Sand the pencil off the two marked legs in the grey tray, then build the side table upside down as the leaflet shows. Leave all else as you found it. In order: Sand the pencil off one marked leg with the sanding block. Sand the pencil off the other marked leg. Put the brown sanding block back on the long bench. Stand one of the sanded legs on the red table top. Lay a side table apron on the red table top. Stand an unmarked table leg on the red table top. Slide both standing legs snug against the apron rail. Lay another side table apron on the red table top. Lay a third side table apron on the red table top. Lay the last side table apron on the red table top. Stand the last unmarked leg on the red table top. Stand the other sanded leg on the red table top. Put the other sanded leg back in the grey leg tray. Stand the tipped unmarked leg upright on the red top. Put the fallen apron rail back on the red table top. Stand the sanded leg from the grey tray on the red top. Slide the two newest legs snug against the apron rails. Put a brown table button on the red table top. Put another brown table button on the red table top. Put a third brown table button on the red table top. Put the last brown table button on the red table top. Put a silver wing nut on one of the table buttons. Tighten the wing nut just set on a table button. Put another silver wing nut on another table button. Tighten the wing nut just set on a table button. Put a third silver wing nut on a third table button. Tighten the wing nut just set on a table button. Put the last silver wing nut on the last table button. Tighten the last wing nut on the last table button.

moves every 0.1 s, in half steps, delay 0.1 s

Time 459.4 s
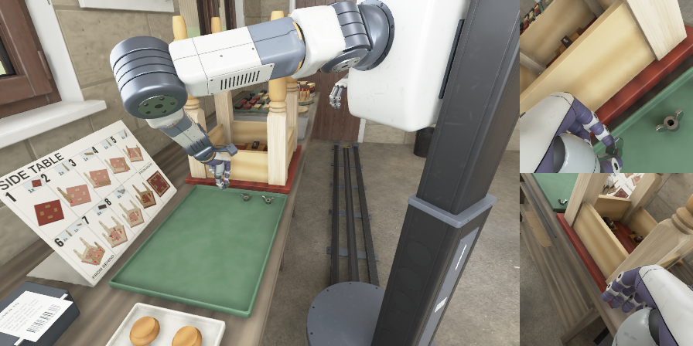C528 R593578545500599486407495464060t515509624i521584625m504585626r487585622l472587609e672553512 L469614449500600500466500406005t515468624i516441626m506456565r490459558l479459552e460516363

L499440510492500488500
L500430518488502477500
L503424530482502469500r500498499
L507414546481502464500
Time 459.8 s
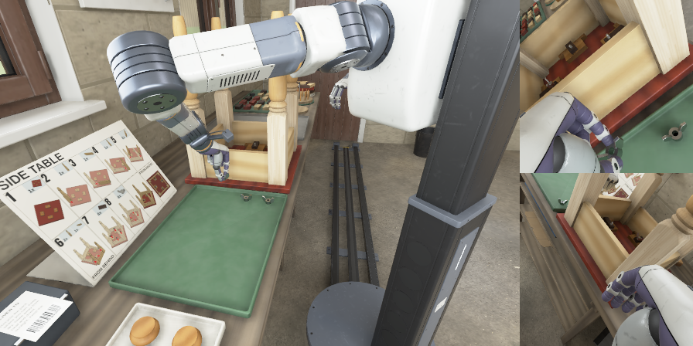C528 R593578545500599486407495464060t515509624i521584625m504585626r487585622l472587609e672553512 L469605451507600495465498406005t515468624i516441626m506455563r490459557l478458551e460514362

L515412558481498467500
L520412568482496471500e481498561
L532426573486492480500
L545444579489488488500
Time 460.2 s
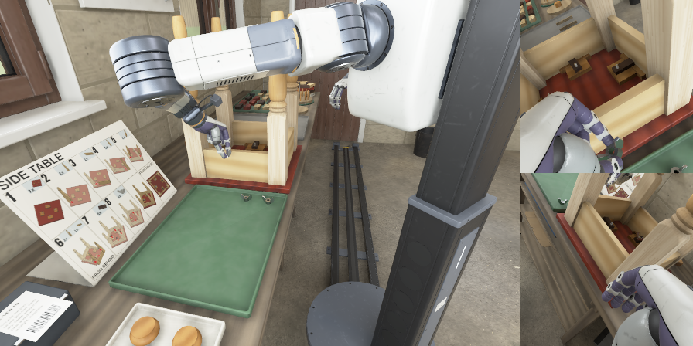C528 R593578546500599486407495464060t515509624i521584625m504585626r487585622l472587609e672553512 L473588460529594483465494407005t515468624i516441626m506455563r490457556l478458551e457515371

L549478569496482499500
L538512554504478514500
L520530538510476525500
L504526532515478529500
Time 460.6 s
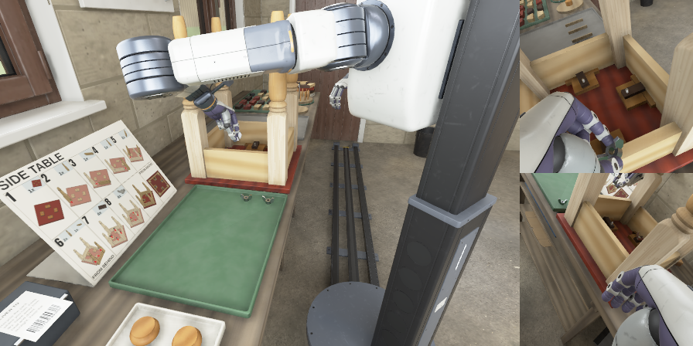C528 R593578546500599486407495464060t515509624i521584625m504585626r487585622l472587609e672553512 L481583474532593483475491404005t515468624i516441626m506455563r490457556l478458551e455515380

L490510536515478529500
L483496546510476525500
L487492566503474518500
L502496589492472509500e493498590
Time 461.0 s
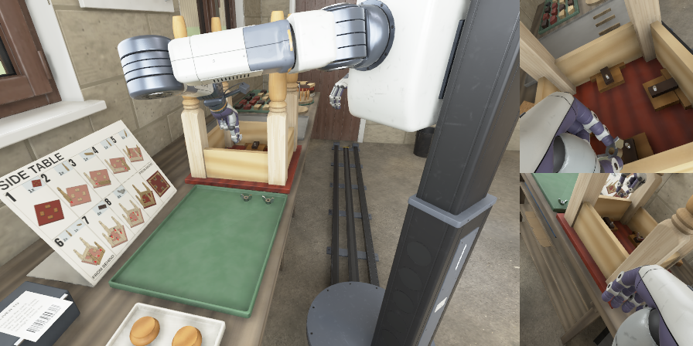C528 R593578545500599486407495464060t515509624i521584625m504585626r487585622l472587609e672553512 L479586481517598494491496400005t515468624i516441626m506455563r490457556l478458551e454515383

L517502605489470504500e500504619
L530510611487472502500
L537518609489476504500
L543522606492478506500
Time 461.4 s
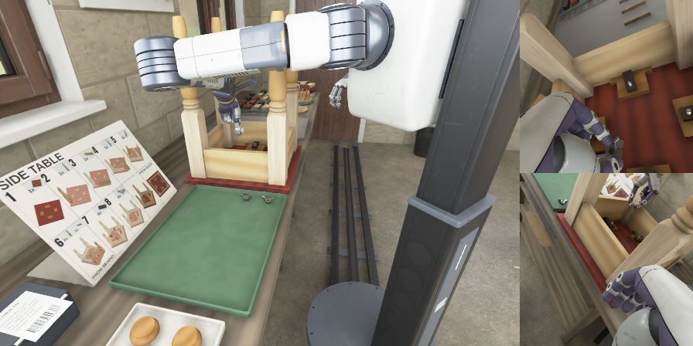C528 R593578546500599486407495464060t515509624i521584625m504585626r487585622l472587609e672552512 L481586500514599491510490401005t515468624i516441626m506455563r490457556l478458551e454516403

L539534601498478509500
L536550593502480513500
L528570577508484515500t502489496e542540582
L521584561514490517500e540548561
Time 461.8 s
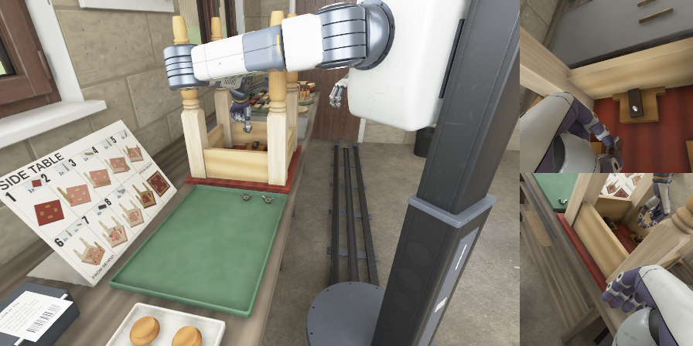C528 R593578545500599486407495464060t515509624i521584625m504585626r487585622l472587609e672553512 L489592519510599490524487404005t515468624i516441626m506455563r490457556l478458551e461521425

L512582545515496516500
L509566532512500511500
L506540521
L505518510503500503500
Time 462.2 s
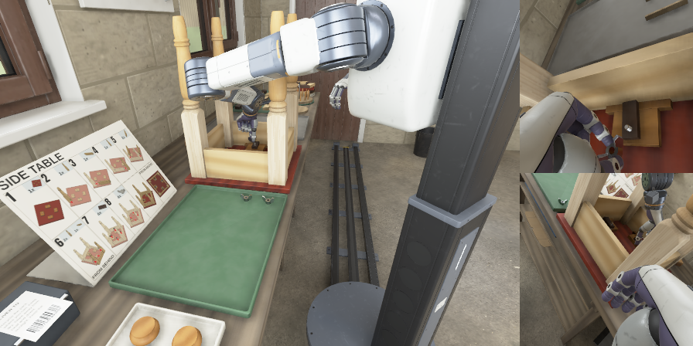C528 R593578546500599486407495464060t515509624i521584625m504585626r487585622l472587609e672553512 L492607530501600498529498404005t517468624i516441626m506455563r490457556l478458551e468530435

hold
L500500500502500501500
hold
hold
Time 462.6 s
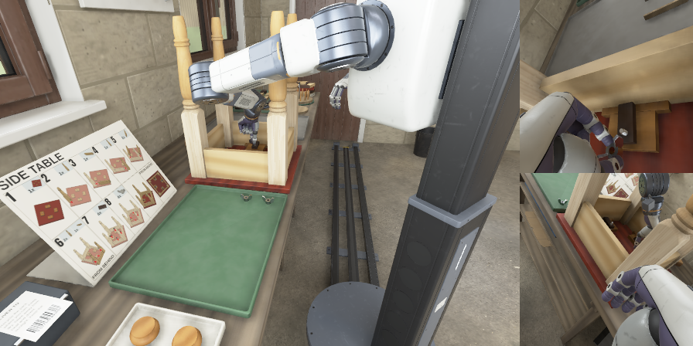C528 R593578546500599486407495464060t515509624i521584625m504585626r487585622l472587609e672553512 L492609531500600499529499404005t517468624i516441626m506455563r490457556l478458551e469532436

L502502513
L506504529501500498500
L508504539
L507506535
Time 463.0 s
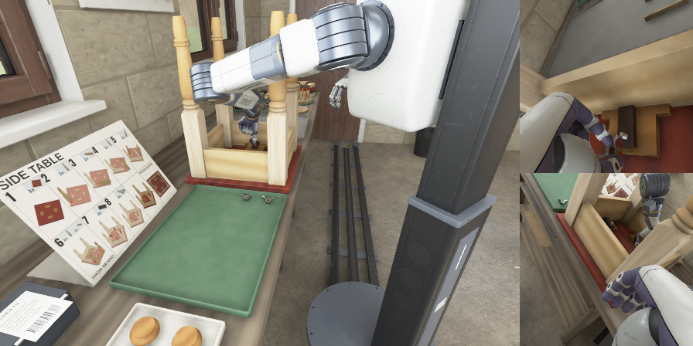C528 R593578545500599486407495464060t515509624i521584625m504585626r487585622l472587609e672553512 L493609534500600500529500404005t517468624i516441626m506455563r490457556l478458551e471532438

L504508522
L501512508
L499512502t499489497
L500512500
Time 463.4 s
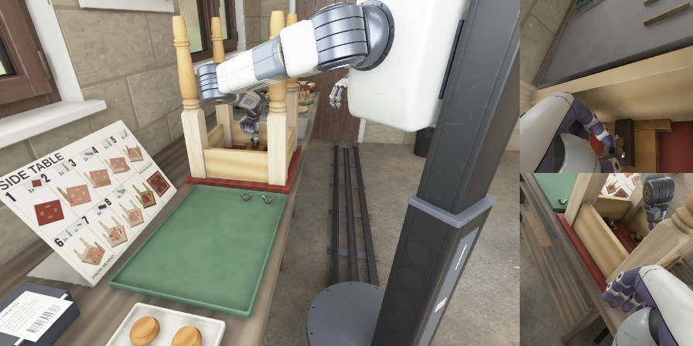C528 R593578546500599486407495464060t515509624i521584625m504585626r487585622l472587609e672553512 L494611539500600500529500404005t517468624i516441626m506455563r490457556l478458551e474533442

hold
hold
hold
hold
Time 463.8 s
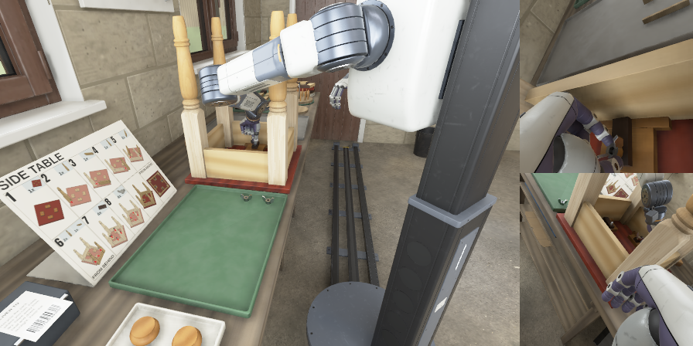C528 R593578546500599486407495464060t515509624i521584625m504585626r487585622l472587609e672553512 L494613539500600500529500404005t516468624i516441625m506455563r490457556l478458551e474534442

hold
hold
L498498499
hold
hold
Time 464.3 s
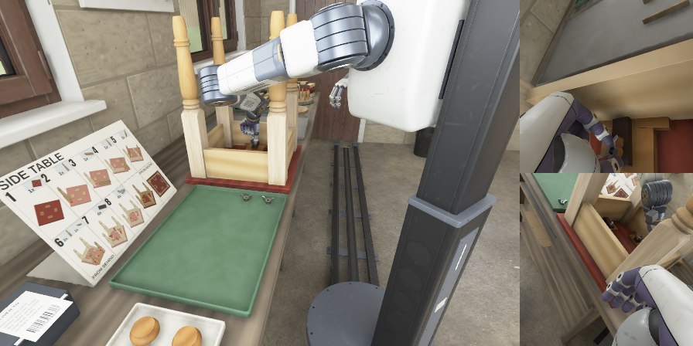C528 R593578546500599486407495464060t515509624i521584625m504585626r487585622l472587609e672553512 L494612539500600500529500404005t516468624i516441626m506455563r490457556l478458551e474534442

hold
L498504499
L498508499t501492498i501509497
Lt500497499i500503499
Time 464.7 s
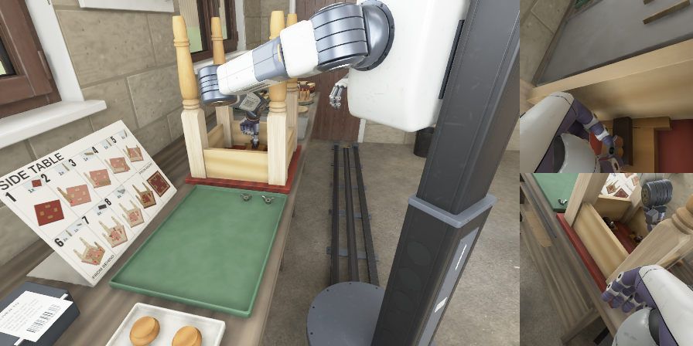C528 R593578546500599486407495464060t515509624i521584625m504585626r487585622l472587609e672553512 L493612538500600500529500404005t516468624i516441626m506455563r490457556l478458551e474534441

L500504500t500501500i500499500
Lt500503500i500497500
Lt500505500i500495500
Lt499511500i499488499m500501505r500502503l500502504
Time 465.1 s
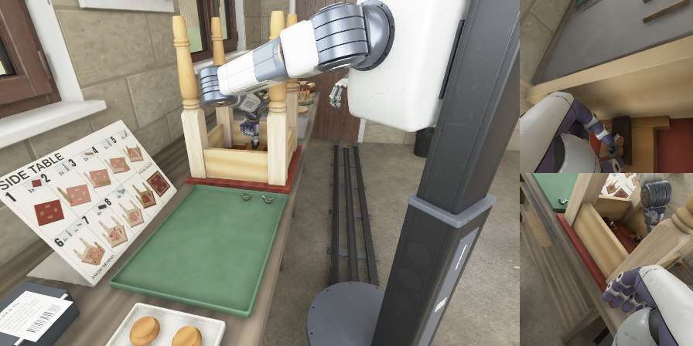C528 R593578545500599486407495464060t515509624i521584625m504585626r487585622l472587609e672553512 L493613538500600500529500404007t516469624i516439626m506455563r490457556l478458551e474535442

Lt499507500i499490500m500501504r500503504l500501503
Li499494500m500501509r500501505l501502506
L501498498500502500500m500500506r500501503l501501504
L501490496500512500500m500500506l500500503
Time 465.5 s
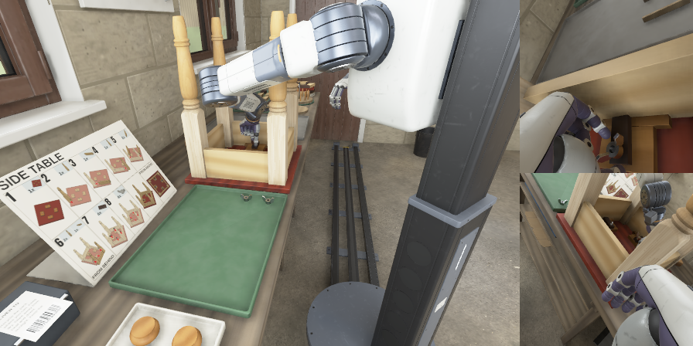C528 R593578545500599486407495464060t515509624i521584625m504585626r487585622l472587609e672553512 L493613538500600500529500404020t515478624i515428625m506456568r490459560l478460555e474535442

L505482491500520500500m500500502r500500502l500500502e485476492
L515482492500518500500m500500502r500500502l500500502
L526492491r500500502
L530500487r500500502
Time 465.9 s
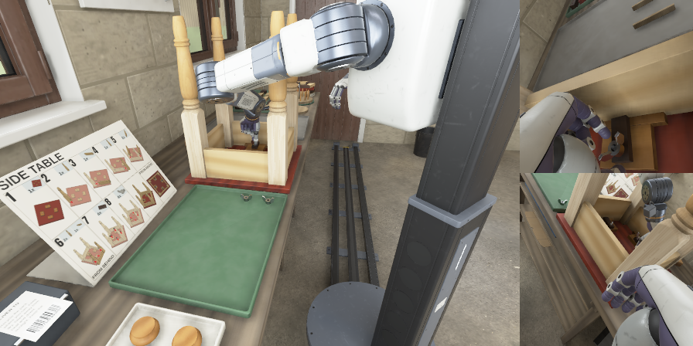C528 R593578546500599486407495464060t515509624i521584625m504585626r487585622l472587609e672553512 L494611537500600500520500402020t515478624i515428625m506457573r490459563l478460558e472532441

L527500478r500500502
L515500471r500500502
L507502464
L495502464i501505499
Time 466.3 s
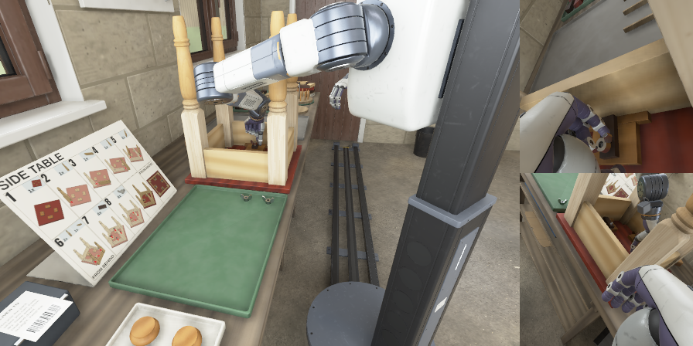C528 R593578546500599486407495464060t515509624i521584625m504585626r487585622l472587609e672553512 L499611534500600500519500402022t515478624i514425626m507456574r490460565l478461559e471533439

L484502467i501506499
L470502477i501507499
L462500488i500506499
L462500501i500505500
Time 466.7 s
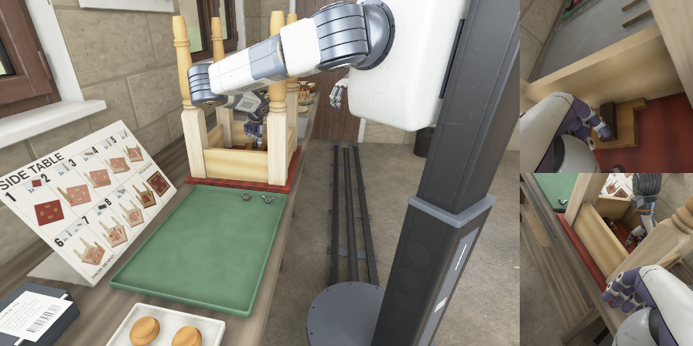C528 R593578546500599486407495464060t515509624i521584625m504585626r487585622l472587609e672553512 L497611528500600500519500402021t515478624i516428625m507456574r490460566l478461559e468533433

L463500512i499502500
L469502523e505490515
L478502531i498497500
L493502536i498495501
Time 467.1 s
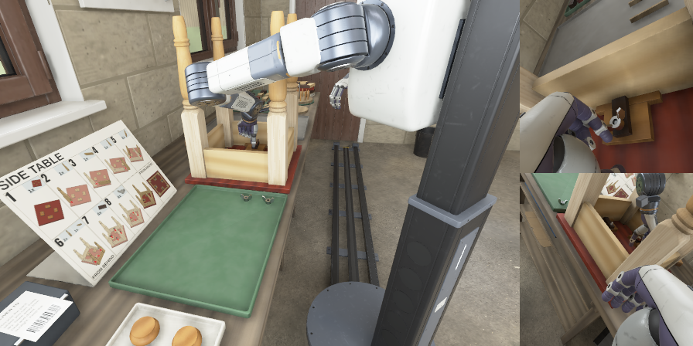C528 R593578545500599486407495464060t515509624i521584625m504585626r487585622l472587609e672553512 L491611529501600500519500402017t515478624i516435625m507456574r490460566l478461559e468531433

L505502536i498494501
L519500530i499493501
L528500522i499493501
L536500510
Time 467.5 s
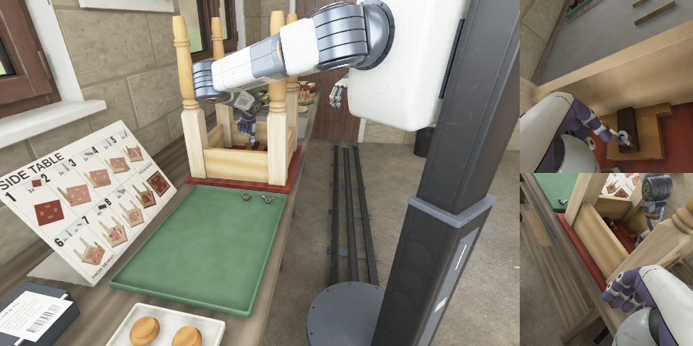C528 R593578545500599486407495464060t515509624i521584625m504585626r487585622l472587609e672553512 L491611536500600500519500402019t515478624i515431625m507456574r490460566l478461559e471531439

L535500499i500496500
L533500486
L528500477
L518500468i501502500
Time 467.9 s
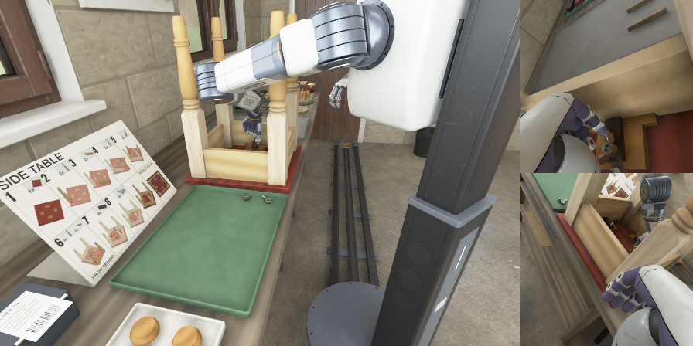C528 R593578546500599486407495464060t515509624i521584625m504585626r487585622l472587609e672553512 L497611536500600500519500402022t515478624i514425626m507456574r490460566l478461559e472533440

L506500463i502504500e481496476
L491500465i502506500e480492474
L479502469i501508499e481492473
L469502478i501509499e484494476
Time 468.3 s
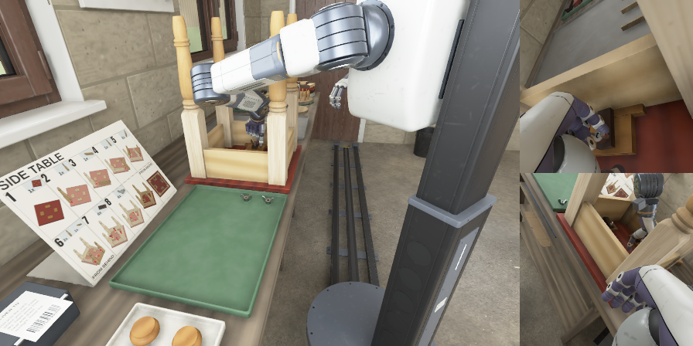C528 R593578546500599486407495464060t515509624i521584625m504585626r487585622l472587609e672553512 L499611530500600500519500402024t515478624i515422626m506456574r490460566l478461559e470532436

L462502488i500509499e488492484
L460500503i500506499
L461500514i499503500
L469502526
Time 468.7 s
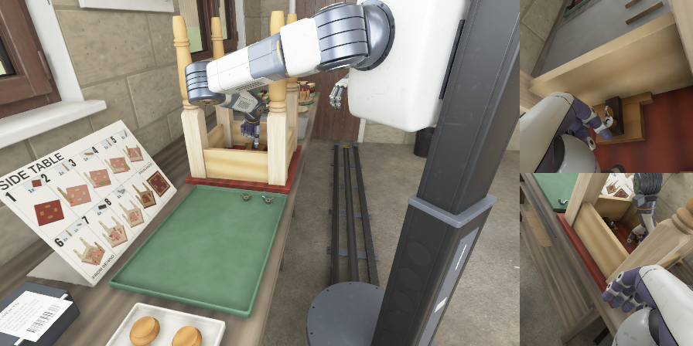C528 R593578545500599486407495464060t515509624i521584625m504585626r487585622l472587609e672553512 L494611528501600500519500402018t515478624i516433625m506456574r490460566l478461559e467531433

L481502534i498497501
L497502537i498495501
L509500535i498494501
L520500528i499493501
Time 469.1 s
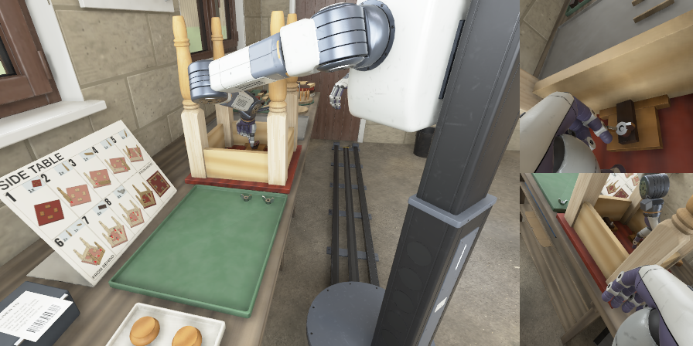C528 R593578545500599486407495464060t515509624i521584625m504585626r487585622l472587609e672553512 L490611533500600500519500402017t515478624i515435625m507456574r490460566l478461559e469531436

L530500521i499493501
L535500509i500493500
L537500498i500495500
L533500484i500497500
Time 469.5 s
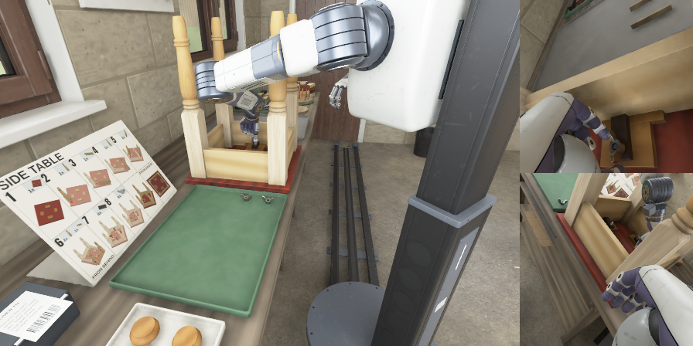C528 R593578545500599486407495464060t515509624i521584625m504585626r487585622l472587609e672553512 L495611537500600500519500402020t515478624i514428626m507456574r490460566l478461559e472532440

L528500474e492498488
L513500466i501502500
L503502463i502505500
L491502465i502507499
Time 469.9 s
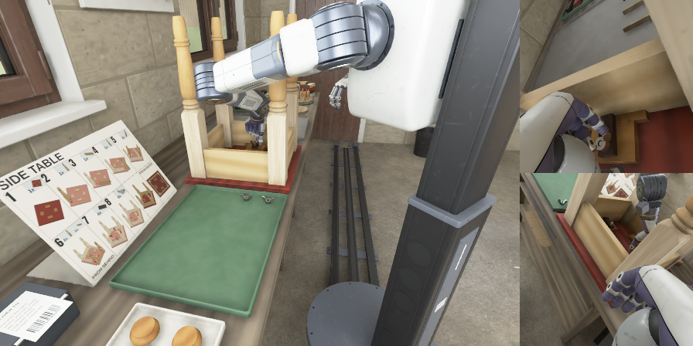C528 R593578546500599486407495464060t515509624i521584625m504585626r487585622l472587609e672552512 L499611533500600500519500402024t515478624i514422626m507456574r490460566l478461559e471532439

L478502470i501509499
L467502480i500510499
L461502490i500509499
L459502504
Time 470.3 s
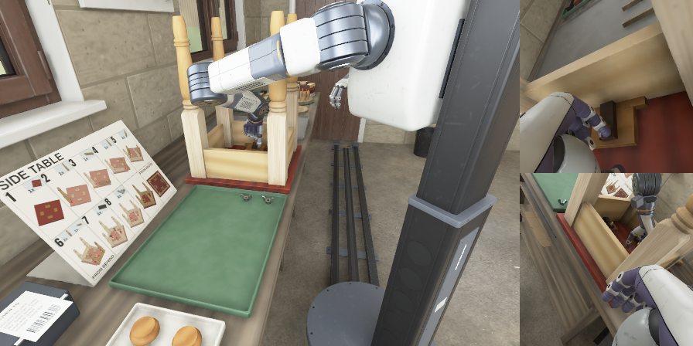C528 R593578546500599486407495464060t515509624i521584625m504585626r487585622l472587609e672553512 L497611528501600500519500402021t515478624i516428625m506456574r490460566l478461559e468532434

L463500515
L471502528i499499500
L484502534i498497500
L498502536i498495501
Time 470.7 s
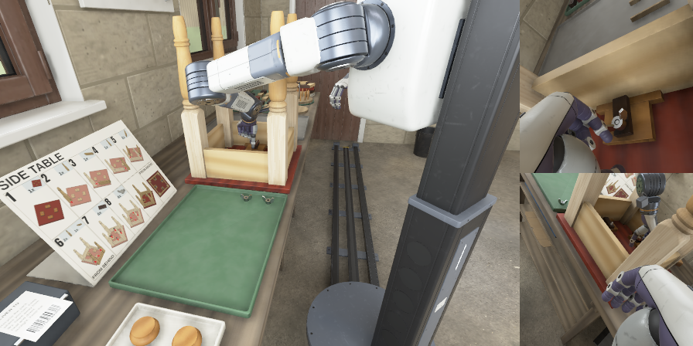C528 R593578545500599486407495464060t515509624i521584625m504585626r487585622l472587609e672553512 L491611530500600500519500402017t515478624i516435624m506456574r490460566l478461559e468531434

L509500535i498493501e519498533
L522500527i499492501e518498529
L531500519i499493501
L534500506i500494501
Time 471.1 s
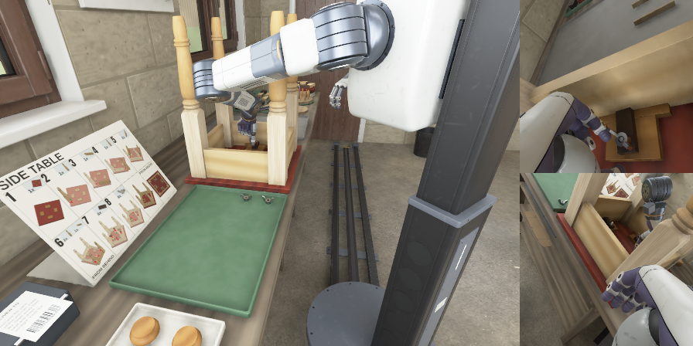C528 R593578545500599486407495464060t515509624i521584625m504585626r487585622l472587609e672553512 L492611536500600500519500402019t515478624i515431625m507456574r490460566l478461559e471531439

L536500495i500496501
L531500482
L525500474
L512500468i501503500
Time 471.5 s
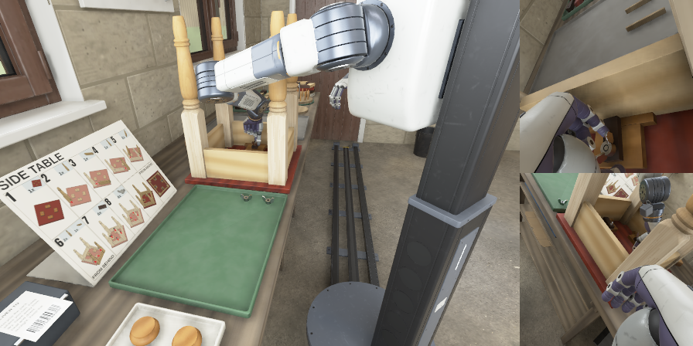C528 R593578546500599486407495464060t515509624i521584625m504585626r487585622l472587609e672553512 L498611536500600500519500402023t515478624i514424626m507456574r490460566l478461559e472532440

L502502464
L488502465i502507499
L477502469i501509499
L465502480i501510499e483488477
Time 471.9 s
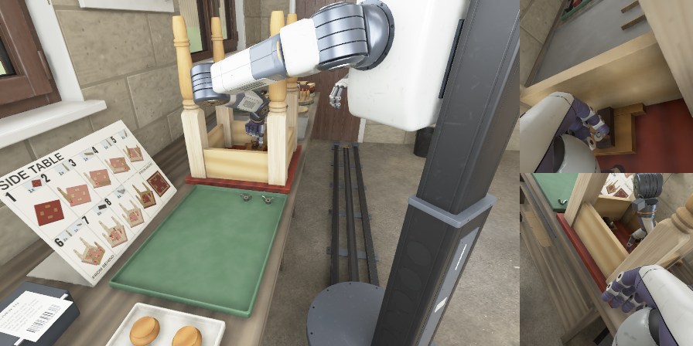C528 R593578546500599486407495464060t515509624i521584625m504585626r487585622l472587609e672553512 L499611530500600500519500402024t515478624i515422626m507456574r490460566l478461559e470533436

L460502491i500508499
L459500507
L466502518
L475500529i499499500
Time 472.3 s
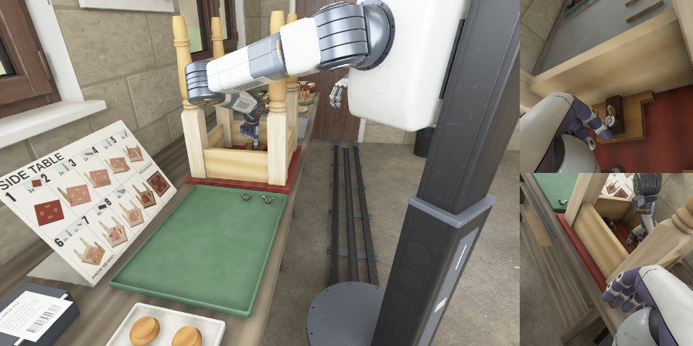C528 R593578545500599486407495464060t515509624i521584625m504585626r487585622l472587609e672553512 L493612528501600500519500402018t515478624i516433625m506456574r490460566l478461559e467531433

L485500535i499497500
L500500537i498495500
L512500535i498494501
L524500527i498493501
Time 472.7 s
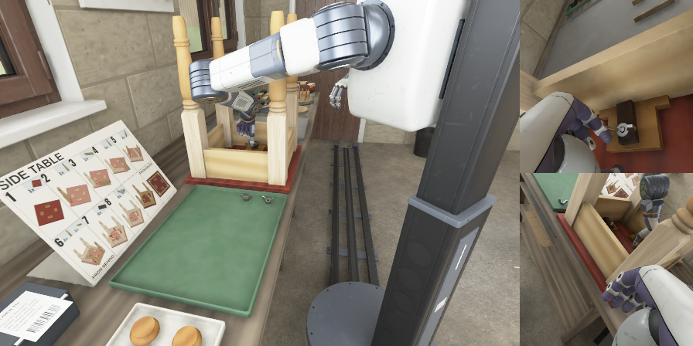C528 R593578545500599486407495464060t515509624i521584625m504585626r487585622l472587609e672553512 L490612533500600500519500402017t515478624i516435624m507456574r490460566l478461559e470531437

L531502516i499493501
L536502502i500494501
L533500492i500495501e502500501
L524500491e498496499
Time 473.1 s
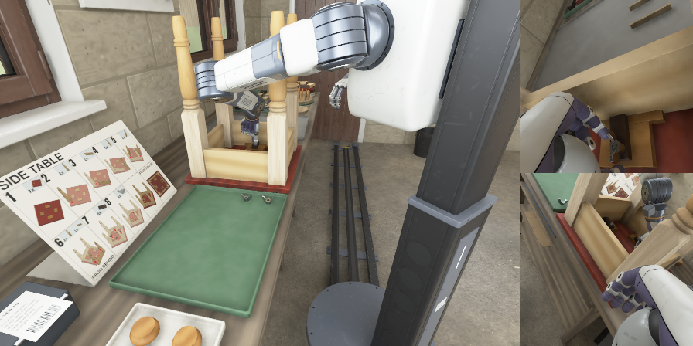C528 R593578546500599486407495464060t515509624i521584625m504585626r487585622l472587609e672553512 L495612537500600500519500402021t515478624i514428625m507456574r490460566l478461559e472532441

L511500494
Li501502500
Li501504500
Li502505499
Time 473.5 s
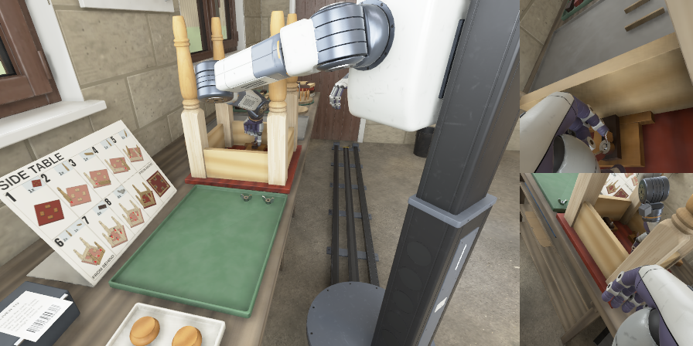C528 R593578546500599486407495464060t515509624i521584625m504585626r487585622l472587609e672553512 L498612536500600500519500402023t515478624i514423626m507456574r490460566l478461559e472532441

L503500497i502506499
L505500494i501506499
L506500490i501506499
L508500488i501507499
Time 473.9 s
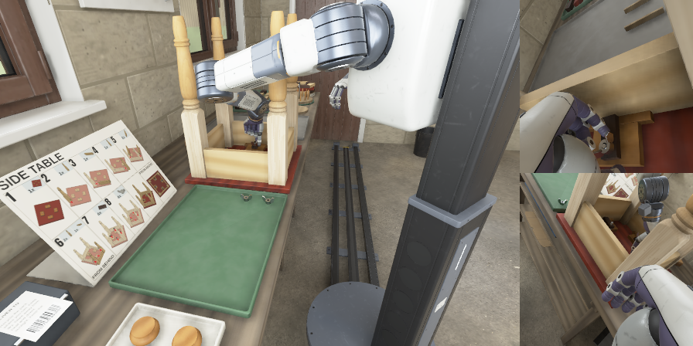C528 R593578546500599486407495464060t515509624i521584625m504585626r487585622l472587609e672553512 L498612535500600500519500402022t515478624i515425626m507456574r490460566l478461559e472532440

L508500485
L506500484i501509499
L504500483i501510499
L500500482i501512499
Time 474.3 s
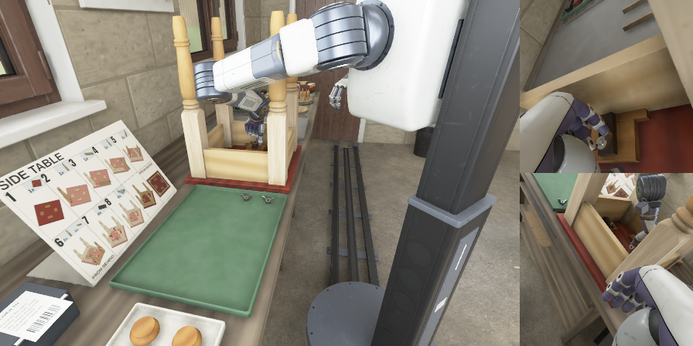C528 R593578546500599486407495464060t515509624i521584625m504585626r487585622l472587609e672553512 L499612534500600500519500402023t515478624i515423626m507456574r490460566l478461559e471532439

L499500480i501514498
L496502480i501516498
L494502479i502518497
L501498498500500500500i502521497
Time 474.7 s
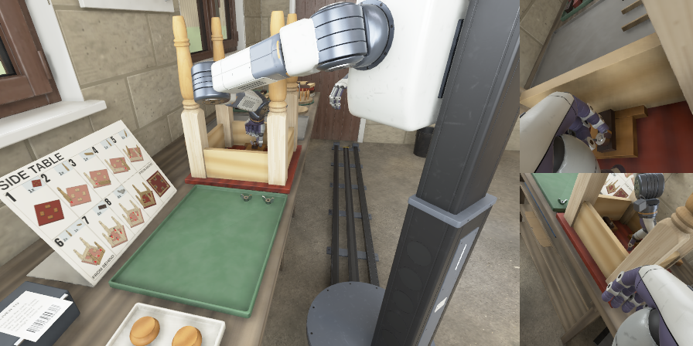C528 R593578546500599486407495464060t515509624i521584625m504585626r487585622l472587609e672553512 L499611532501600500519500402025t515478624i515420626m506456574r490460566l478461559e470532437

Li502523496
Li501524496
Li502522495
Li502523495
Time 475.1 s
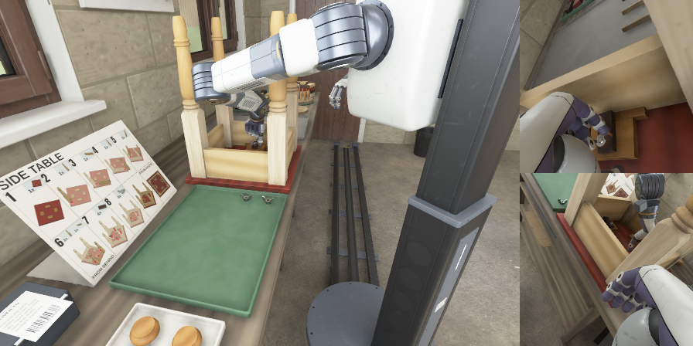C528 R593578546500599486407495464060t515509624i521584625m504585626r487585622l472587609e672553512 L499611533501600501518501402023t515478624i515423626m506456574r490460566l478461559e471532438

Li503523494
L499498489i503524494
L500498484
L501498477i503524494
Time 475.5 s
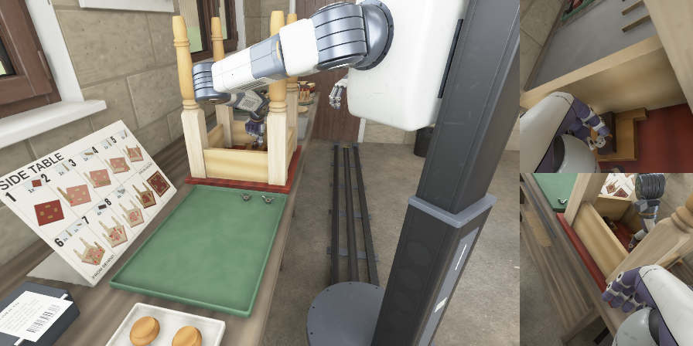C528 R593578546500599486407495464060t515509624i521584625m504585626r487585622l472587609e672553512 L499611533501600501518501402022t515478624i515425626m507456574r490460566l478461559e471532438

L504498474i503525493
L502498473i504526493
Li504528492
L500500479i504531492
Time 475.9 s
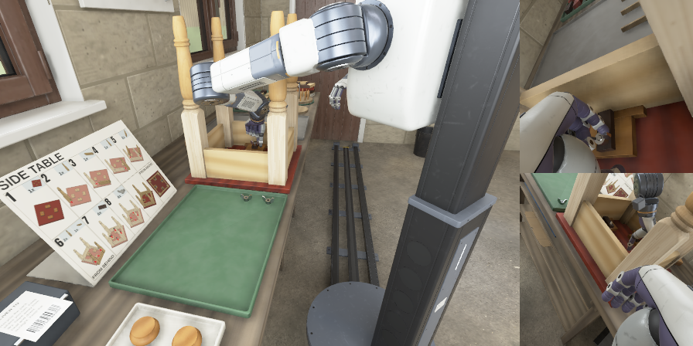C528 R593579546500599485407495464060t515509624i521584625m504585626r487585622l472587609e672553512 L500611531501600501518501402024t515478624i515422626m506456574r490460566l478461559e470532436

Li503533491
L501498490i503534490
L497496513499498502500i503535490
L492486527498500499500t500501500i501514497
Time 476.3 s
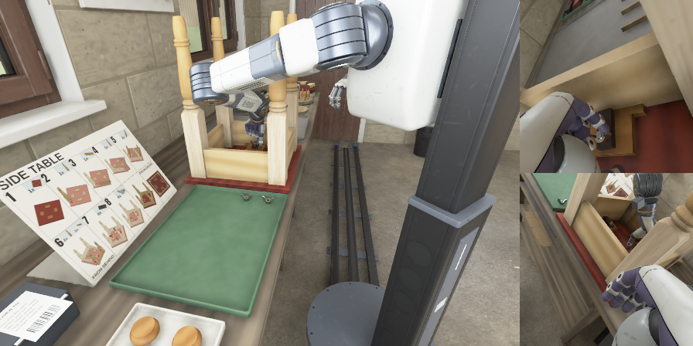C528 R593579546500599485407495464060t515509624i521584625m504585626r487585622l472587609e672553512 L499611531501600501518501402024t515478624i515422626m506456574r490460566l478461559e470532436

L488464516501502487500t500496500i500505499m500500499r500500499
L487448497504504474500t500492499i500499500m500500497r500500497l501500498e474468478
L491450486508508464500t501489498i500500501
L496464483509510460500t501489498i501505499m500500497r500500497l501500497
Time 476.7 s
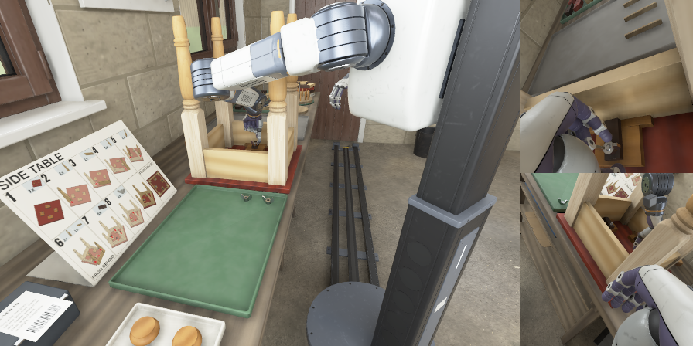C528 R593578545500599486407495463060t515509624i521584625m504585626r487585622l472587609e672553512 L498606534508600501517499401015t515475624i516433624m507456573r490460565l478461559e469529437

L504470480511510460500t499503501i499497501m500500503r500500502l500500502
L511474472513510461500t499508502i499496501m500500502r500500502l500500502
L519478460513510461500
L519480451516512461500m500500501r500500501l500500501
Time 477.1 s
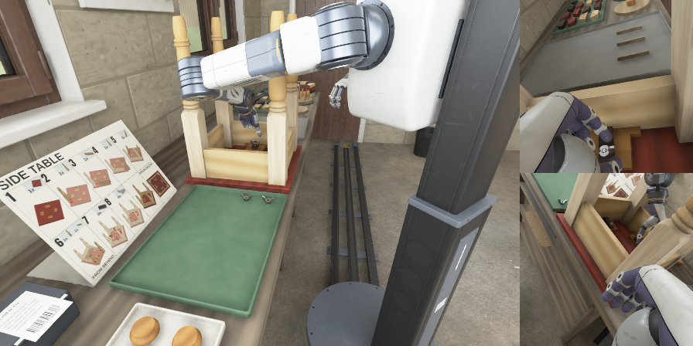C528 R593578546500599486407495464060t515509624i521584625m504585626r487585622l472587609e672553512 L500599531534594506511503401012t515471624i515432625m507457573r490460565l479461559e464528428

L524484436519514463500r500500501
L520484422522516469500
L510482403524520479500
L493480390525522490500
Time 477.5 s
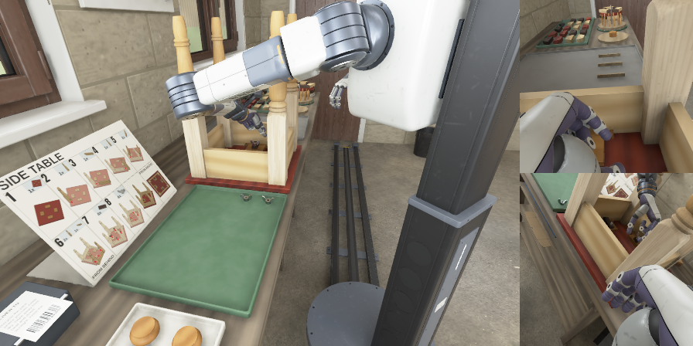C528 R593578546500599486407495464060t515509624i521584625m504585626r487585622l472587609e672553512 L505595519556582513504513401017t515476624i515431625m507457574r490460566l479461559e461536413

L471476387524524505500
L455474397521524518500e492482397
L443472413515524529500
L441472427509522535500
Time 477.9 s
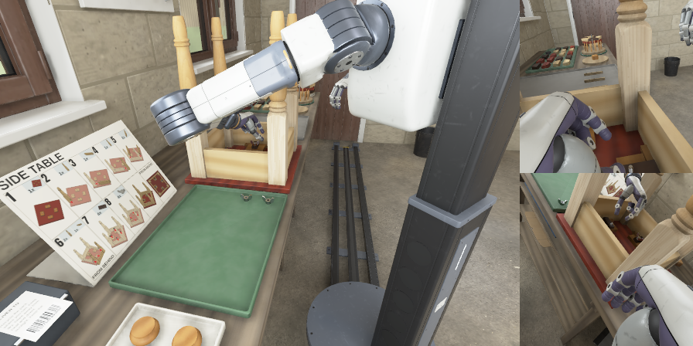C528 R593578545500599486407495464060t515509624i521584625m504585626r487585622l472587609e672553512 L500591499557581517489528405017t515476624i515431625m507457574r490460566l479461559e460539390

L442472439505520536500
L444474446504518538500
L449474452504518538500
L453476456503518540500
